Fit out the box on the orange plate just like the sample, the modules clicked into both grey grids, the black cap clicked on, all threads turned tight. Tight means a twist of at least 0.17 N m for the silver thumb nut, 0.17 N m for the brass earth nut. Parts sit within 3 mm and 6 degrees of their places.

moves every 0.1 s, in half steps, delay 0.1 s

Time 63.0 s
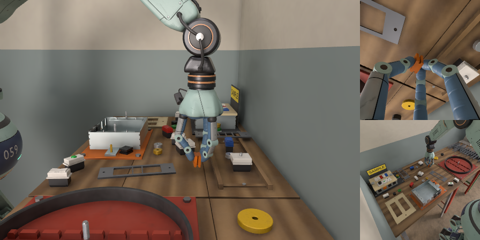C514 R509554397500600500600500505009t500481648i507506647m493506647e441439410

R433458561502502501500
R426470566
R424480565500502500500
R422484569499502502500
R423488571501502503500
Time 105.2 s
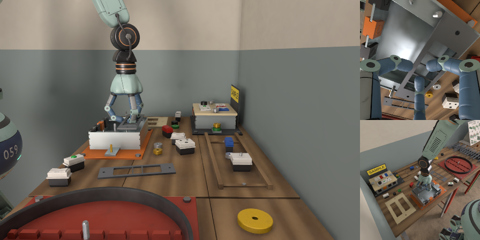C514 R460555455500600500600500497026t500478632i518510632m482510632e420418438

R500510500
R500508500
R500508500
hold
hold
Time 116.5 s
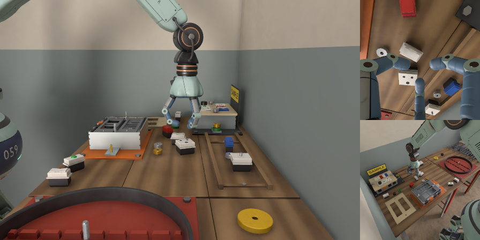C514 R506555445499600500600501491037t500473633i523513633m477513633e440437433

R499500502
hold
hold
R500500500500502500500
Rt500478509i488493504m512493504
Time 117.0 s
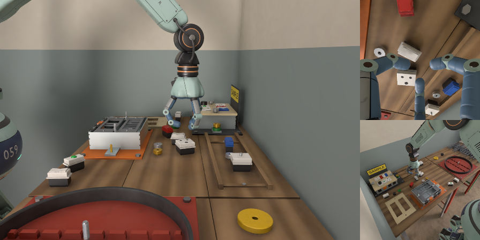C514 R505555445500600500600500491037t500473633i523513633m477513633e440437433

hold
Ri487493503m513493503
Rt500493503i487493502m513493502
Ri489494502m511494502
Rt500498501i494497504m506497504
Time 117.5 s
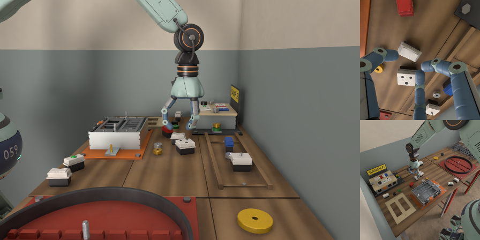C514 R505555445500600500600500490027t500451643i507504639m493504639e440437433

Rt500498500i500500505m500500505
Rt500497501i502502505m498502505
Rt500495503
Rt500493503i501501502
Rt500493502
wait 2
R499508502
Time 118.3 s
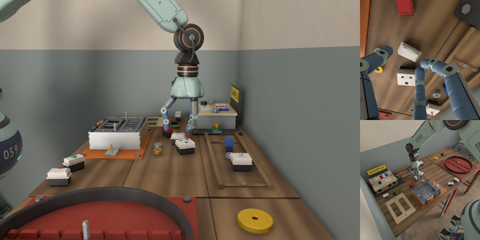C514 R505555445500600500600500490037t500440647i509505647m491505646e440437433

R500518504500502500500
R500522504
R501520503500502500500
R500518500
R498518499
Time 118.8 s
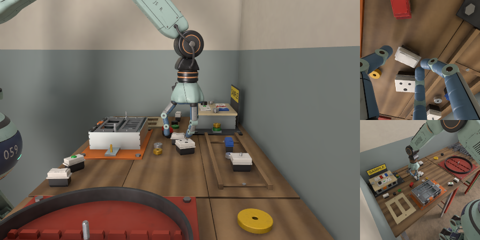C514 R505560446500600500599500489037t500440647i509505647m491505646e442440433

hold
hold
hold
R500500500t500514500i498499500m502499500
hold
Rt500514499
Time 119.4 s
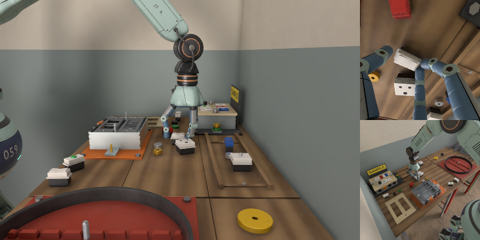C514 R505562446500600500599500489032t500447647i508505647m492505646e442441433

Rt500514499
Rt500514499i498496499m502496500
Rt500515498i497494498m502494499
Rt500515498i497491497m502492499
Rt500515497i496490496m503491497
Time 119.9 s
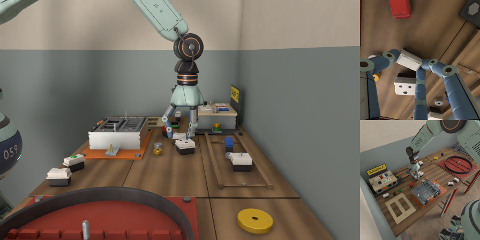C514 R505561446500600500599500489028t500454647i507507647m493507648e442441433

Rm503490496
hold
hold
R497480501
R490454506500498500500
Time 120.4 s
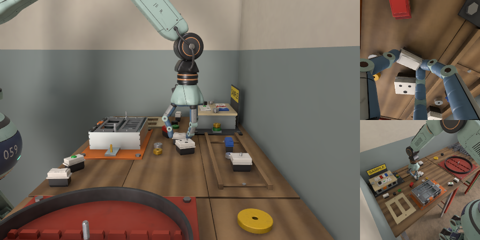C514 R505561446500600500599500489026t500454647i506505647m493505647e441439433

R470436517500496500500
R444436530500494500500i498494498
R426450541500494500500m503491496
R414466546500494500500m503493497
R411478548502494501500
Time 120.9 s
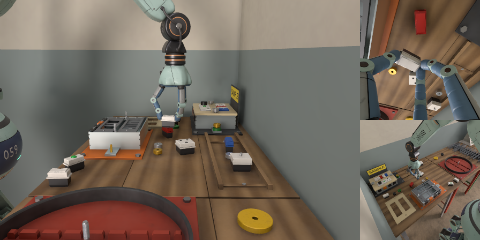C514 R492546453501600500600499493026t500455646i507506647m492506648e428424436

R412486547501494503500
R418492543
R433498538499496502500
R453508526
R473516515502498501500
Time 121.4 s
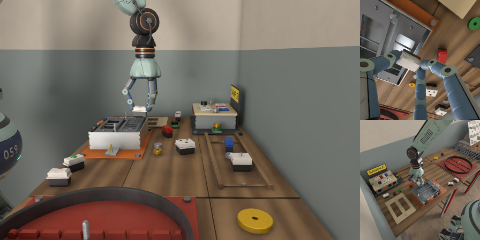C514 R471544464500600500600500498026t500455646i507506647m492506648e418417440

R487512507
hold
R500500500
hold
R502500501
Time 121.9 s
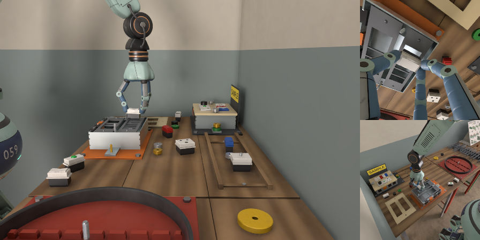C514 R468546466500600501600500498026t500455646i507506647m492506648e418417440

R501504507500496500500
R499508511500494500500
R500512509500494500500
R500516504
R500520500
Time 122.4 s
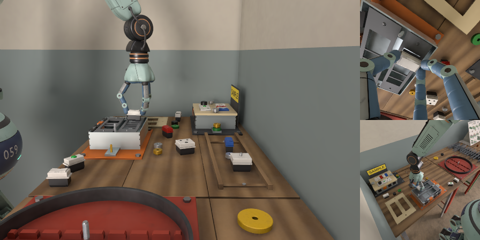C514 R468548467500600501600500502026t500455646i507506647m492506648e419419442

R500518500
R500514500
hold
hold
Rt500489500i503499499m499498499
Rt500488500i506499500
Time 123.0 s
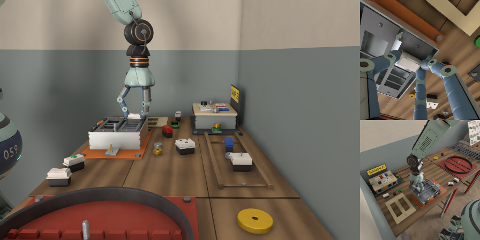C514 R468550467500600501600500502027t500455646i507506647m493506648e421420442

Rt500488500i506497500m499499499
Rt500489499i505497500
Rt500494500i501498499
Rt500498500i497500499
Rt500501500i494502499
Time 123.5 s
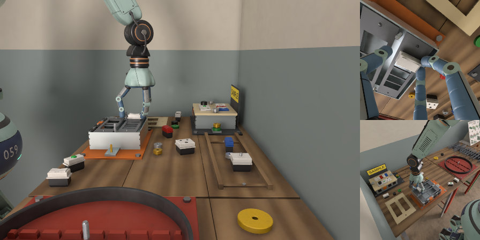C514 R469551467500600501600500502041t500439646i513503647m492506646e421420442

Rt500502500i493504499m499498499
Ri493504500
Ri494502499
Ri499498500
Ri502497500
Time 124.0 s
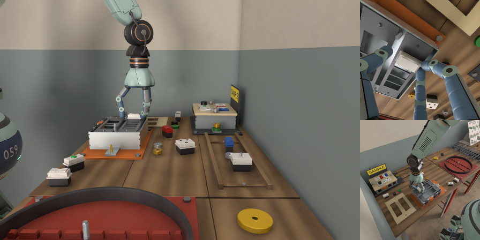C514 R468551467500600501600500502037t500441646i506508647m492506645e421420442

R500496500
R500480500i503497499
R500466500i503497499
R486470497i501499500
R469484494
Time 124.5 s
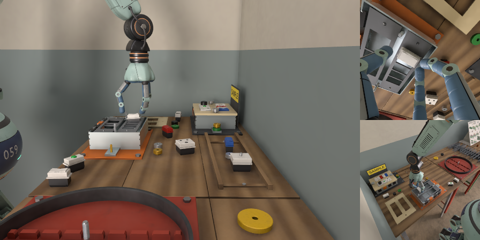C514 R467545467500600501600500502037t500441646i509504646m491505645e417417441

R466498495i499501501
R475508495
R488516498
R496522500
R498526499
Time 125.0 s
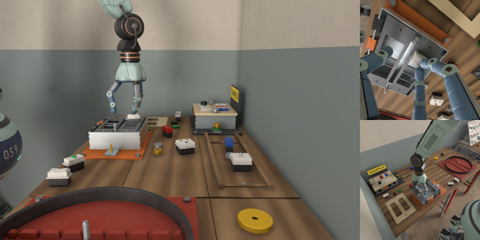C514 R462547466501600501600499502035t500441646i507504646m491504645e415415441

R498532499
R498536499m499501500
R497534498i503501502
R495534497
hold
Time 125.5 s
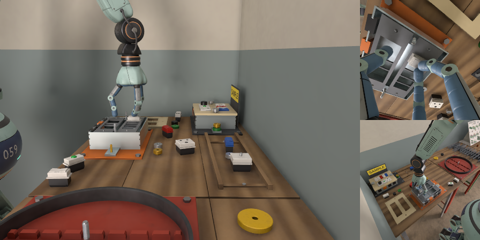C514 R463549466502600501600498502034t500441646i505502642m491502642e417417441

Ri502501502
hold
R492526498
R492500498
R498476503498506503500
R521470528499528502500
R540480550500552500500
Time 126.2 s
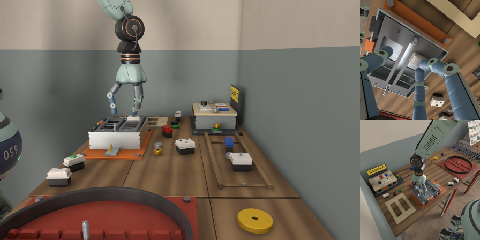C514 R464546468500600500600500493036t500441646i507503644m490505644e415416441

R552496566500566500500
R556502571500570500500
R556504571500572500500
R556504568501572498500
R555506570501572498500
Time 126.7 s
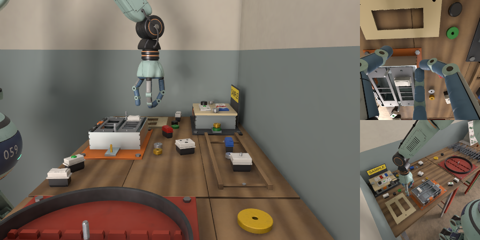C514 R478545487500600500575500434036t500441646i507503644m490505644e424426451

R555506570501572498500
R555510570501572498500
R554512567500572500500
R552518566500570500500
R549524560501564498500
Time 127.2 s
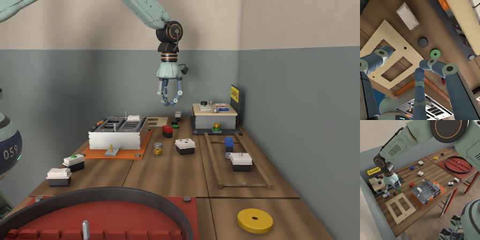C514 R493548505499600500518500402036t500441646i507503644m490505644e432442462

R535534543501552498500
R520540525501538498500
R509528512501520498500
hold
hold
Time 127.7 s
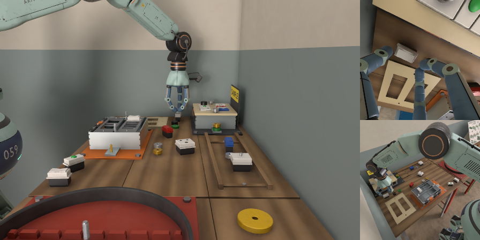C514 R498555512500600500488500401036t500441646i507503644m490505644e436453467

hold
R497516505
R495530509500498500500
R496532507
R498522503
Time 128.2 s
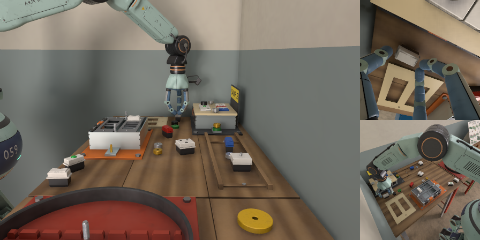C514 R498560513500600500489500401036t500441646i507503644m490505644e437456468

R500512500
hold
hold
hold
Rt500513500i498500501m504499500
hold
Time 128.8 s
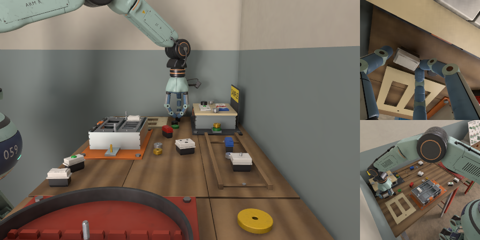C514 R498561513500600500489500401034t500444646i507503645m491504645e437457468

Rt500512500i499500501m504498500
Rt500512500i499499501
Rt500513499i498498500m503497500
Ri498497500m503496500
Ri498495500m502495500
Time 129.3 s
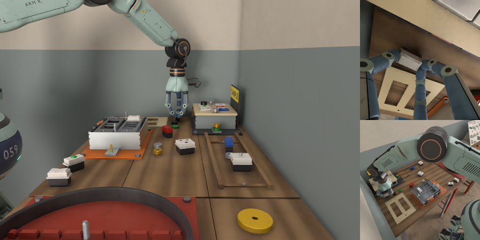C514 R498561514500600500490500401027t500453647i507506647m493506647e437456468

Ri498493499
Ri499492498
hold
hold
R499480497500488500500
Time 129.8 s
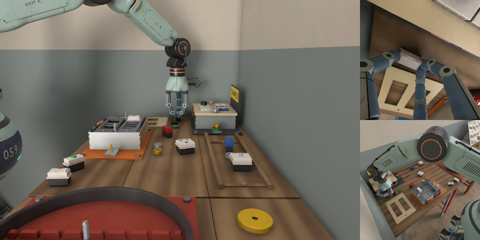C514 R498561514500600500489500401026t500453647i507504648m494505647e437456468

R494452490500474500500
R484432471500456500500
R470432447500438500500
R460444429500428500500
R453458416499426502500
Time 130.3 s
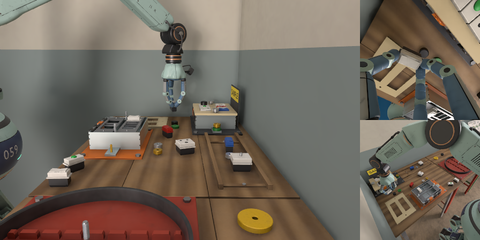C514 R492546503501600501534500406027t500453647i507505648m493505648e431438460

R450470410499426502500
R450478410499426502500
R448484409499426502500
R447490406499426502500
R449492407499426502500
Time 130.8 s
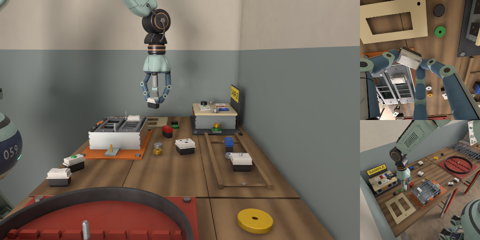C514 R478540478500600501587500450027t500453647i507505648m493505648e421421446

R451496412499428502500
R456500423500438500500
R465508439500452500500
R481524464499472502500
R495536488
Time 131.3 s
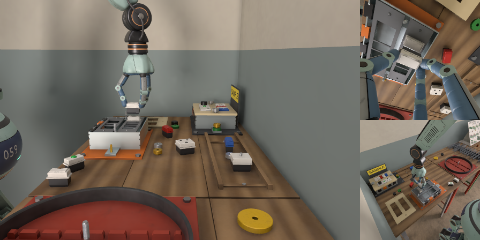C514 R468542460500600501600500498027t500453647i507505648m493505648e415414437

R502528501
hold
hold
hold
R503504499
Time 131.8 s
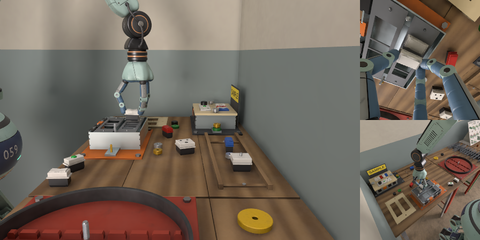C514 R468546460500600501600500498027t500453647i507505648m493505648e417416438

R505508496500504500500
R505512496
R501516498
R500518500
R499518502
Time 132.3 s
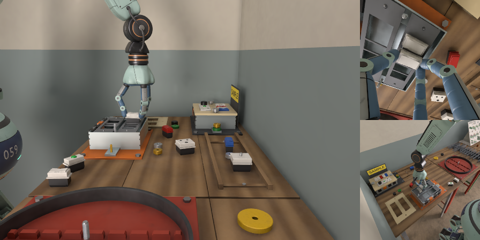C514 R469549460500600501600500496027t500453647i507504648m493505648e420418438

R499514502
hold
Ri499495498
hold
R500502500t500488500i502501500m496501500
Rm495500500
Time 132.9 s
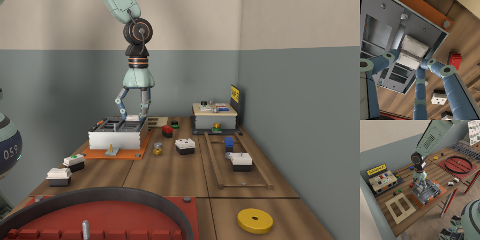C514 R469550460500600501600500496027t500453647i507505648m494505648e421419439

Rt500488499i502501500m495499500
Rt500490499m495499500
Rt500497500
Rm498499499
Rt500503501i502501500m502499499
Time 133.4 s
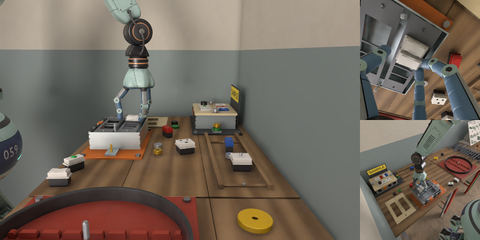C514 R469551460500600501600500496041t500438646i509505647m488505647e421419439

Rt500502500m504500499
hold
Rm506501500
hold
Rm505501500
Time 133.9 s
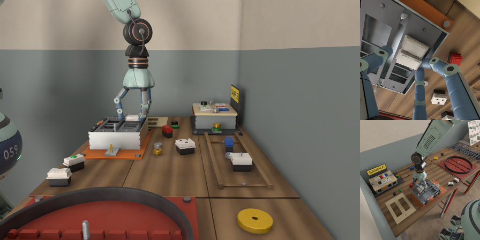C514 R469551460500600501600500496039t500440646i511506647m492506647e421419439

Rm501499500
R500498500m498499500
R503480499m497499500
R500462500
R483468502
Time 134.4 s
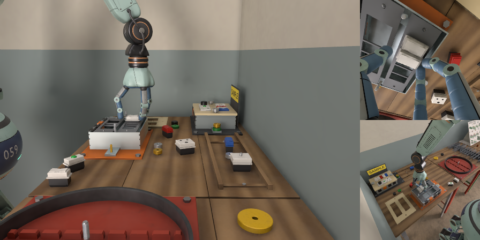C514 R469548460500600501600500496038t500440646i511506647m493505647e418417438

R466484504
R466498504
R474508501
R486518501
R495526502
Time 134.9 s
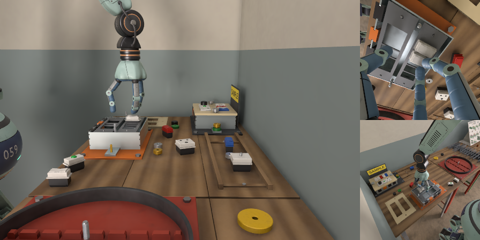C514 R462546460500600501600500496039t500440646i511506647m492505647e415414438

R497528501
R498532499i500501500m499501501
R497538498m498503502
R498536499m496504503
R497536498m498506503
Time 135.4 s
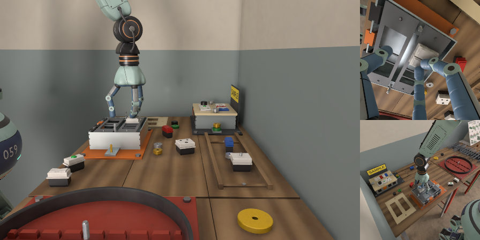C514 R462549461501600501600499496036t500440646i510504644m493502644e417416439

Ri501502503m499507503
R494534499m500508502
hold
R495528497m498504505
R497500498m501505505
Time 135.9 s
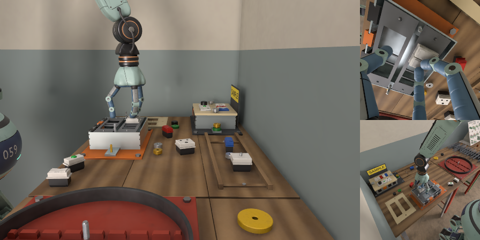C514 R462549461502600502600498496036t500440646i509505643m492503643e416416439

R504474497498506503500m503505504
R539474497499532502500m500506505
R572486495499562502500m498501501
R590504496499576502500m498498499
R593510495498578499500m498496498
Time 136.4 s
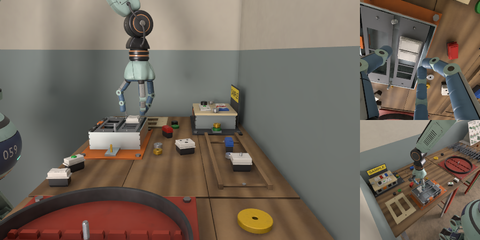C514 R475545460499600501591501459039t500440646i511506647m493507648e421419438

R588518495498576499500
R579526494498574499500m499499499
R559540497499562497500
R535548499501544498500
R513534501501524498500
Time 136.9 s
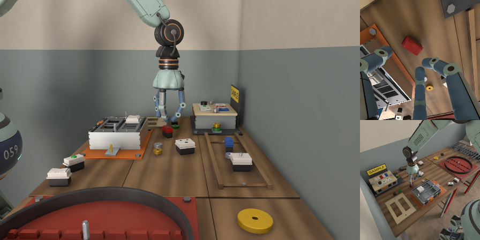C514 R493554459499600500552500414039t500440646i511506647m491505646e433431439

R503512499
R498500499
hold
R499502502
R497516505500502500500
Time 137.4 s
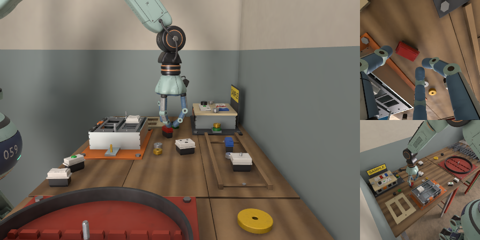C514 R493555459500600500549500413039t500440646i511506647m491505646e434432439

R496528507500506500500
R497530505
R499522502
hold
R500504500
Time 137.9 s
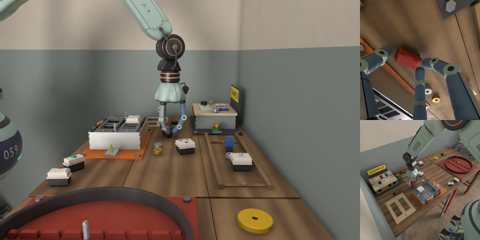C514 R493561460500600500546500411039t500440646i511506647m491505646e436435441

hold
hold
Rt500514500i496498500m502499500
hold
Rt500513500
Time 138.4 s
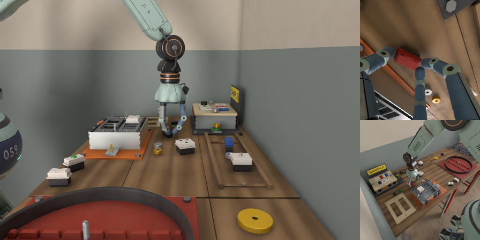C514 R493561460500600500546500411031t500449647i509506647m492505647e436435441

R500500500t500512500i497498499
Rt500513499i496496498m502497499
Ri496494497m503495499
Rt500510498i496492496m503493498
Ri497491496m502491497
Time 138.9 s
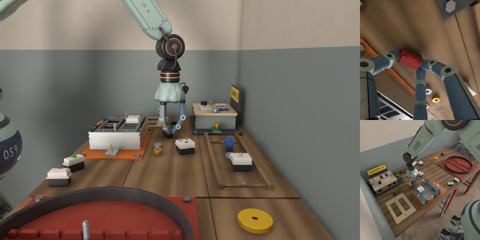C514 R493561460500600500546500411027t500454647i507506647m493506647e436435441

Ri498493497
hold
hold
R499478502500488500500
R496454500500474500500
R486436497500456500500
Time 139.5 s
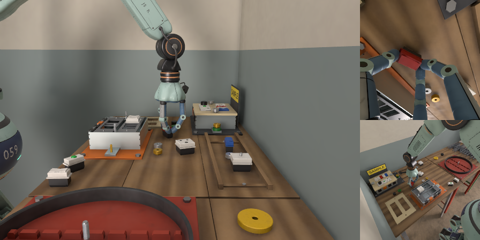C514 R493558460500600500552500414027t500453647i507505647m493505647e434432440

R473430494500440500500
R457438492500432500500
R442452488499430502500
R430466486499430502500
R428478485502432501500
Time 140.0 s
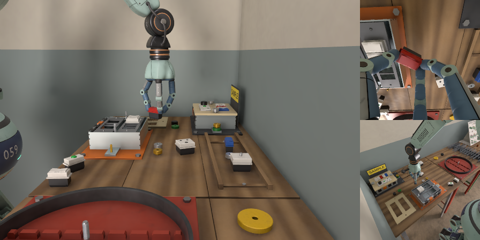C514 R482542458501600500590499457027t500453647i507505647m493505647e421418436

R434494486502440501500
R445508487499450502500
R469524494499472502500
R489532499
R498524499
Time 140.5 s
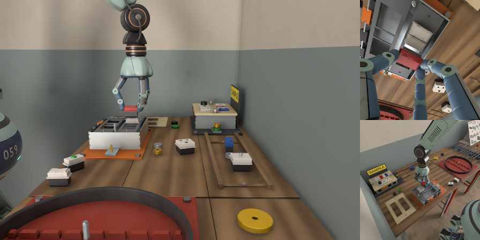C514 R468544455500600501600500498027t500453647i507505647m493505647e416415435

R500510500499500502500
R500500500
hold
R500500500
R502504501492498498500
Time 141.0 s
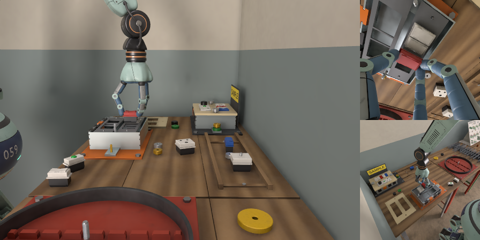C514 R468546455500600500600500498027t500453647i507505647m493505647e417415435

R503508502483498497500
R503512502488500498500
R502518501
R500518500
R498518499
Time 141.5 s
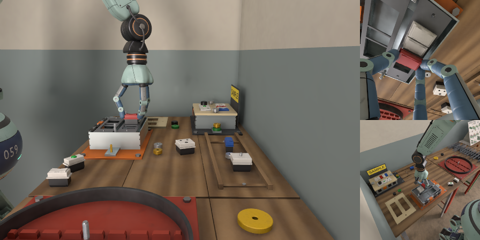C514 R469549455501600493600499499027t500453647i507505646m493504647e419418438

R498514499
hold
hold
Rt500488500i502501500m498501500
Ri504502500m496501500
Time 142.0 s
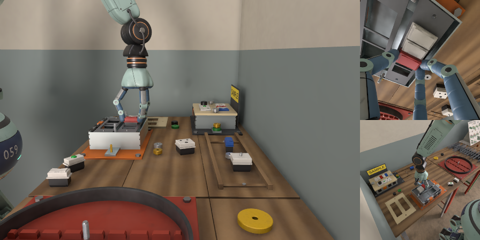C514 R468550455501600493600499499027t500452646i507505646m493504647e420418439

Rt500488499
Rt500490499i504502500m495501500
Rt500496500i503501501
Rt500500501i500500501m498499501
Ri498499500m502498500
